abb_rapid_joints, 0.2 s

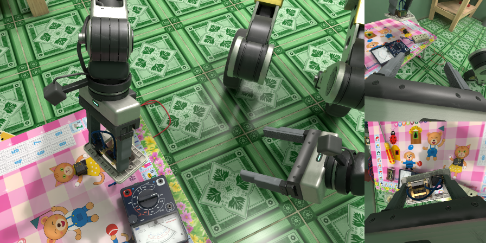R joints 44 45 -43 89 48 -78 57, 554 -303 466, 39 0 -92, -45 -87 -19, 79. L joints 59 23 -81 67 134 -53 90, 471 -46 467, -16 -89 -42, -98 18 -2, 92. Torso joints 22. Camera 802 -75 1022, -52 -18 -83, -34 94 0
T_ROB_R: MoveAbsJ [43.7,45.1,-43.1,88.7,48.2,-78.1,57.5], vmax, fine, tool0;
T_ROB_R: g_MoveTo 79.3;
T_ROB_L: MoveAbsJ [58.9,23.2,-80.7,66.8,134.0,-53.1,89.8], vmax, fine, tool0;
T_ROB_L: g_MoveTo 91.8;
Set_torso [22.4];

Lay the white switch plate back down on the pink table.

T_ROB_R: MoveAbsJ [49.2,36.9,-46.6,71.8,41.4,-76.8,56.3], vmax, fine, tool0;
T_ROB_R: g_MoveTo 39.3;
T_ROB_L: MoveAbsJ [58.8,23.3,-80.6,66.5,134.1,-53.5,89.4], vmax, fine, tool0;
